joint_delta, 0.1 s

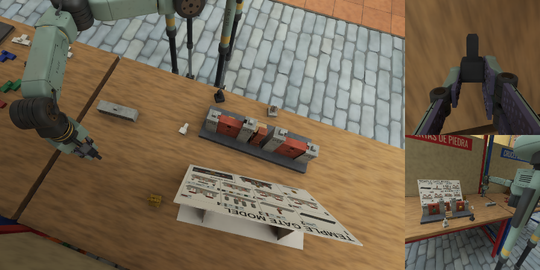R joints 53 96 -87 80 -83 91 -48, 810 -119 74, 2 5 -100, 97 -25 1, 23. Torso joints 616. Base. Camera 891 274 761, -36 -8 -93, -34 94 5

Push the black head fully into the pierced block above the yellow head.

R518524518613528504694492 B500500500
